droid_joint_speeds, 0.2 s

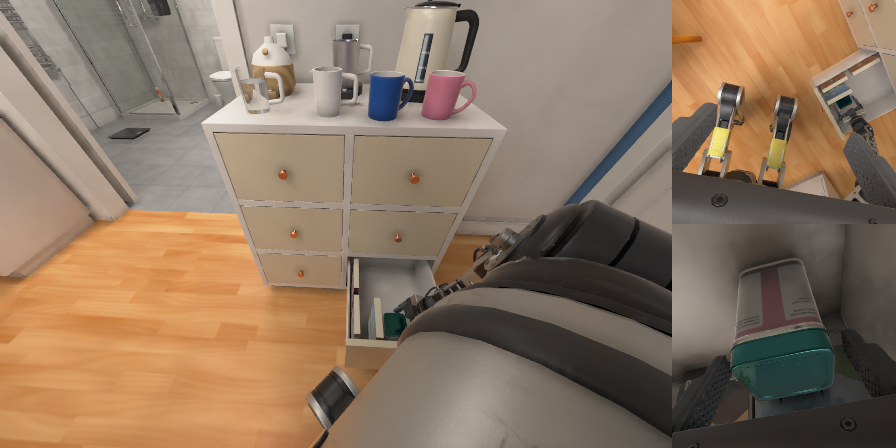R joints 7 51 -82 40 10 31 -148, 204 -443 107, 33 34 -88, -71 70 0, 96. L joints 149 -16 -132 38 -14 109 -135, 399 -60 903, 0 0 -100, 0 -100 0, 110. Torso joints 117. Camera 102 -55 892, 55 -49 -68, -67 -75 0

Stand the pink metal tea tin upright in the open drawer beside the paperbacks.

[-0.06, 0.30, 0.07, 0.48, 0.02, -0.18, -0.03, 0.13, 0.00, 0.00, 0.00, 0.01, 0.00, -0.01, 0.00, 0.00, 0.000]
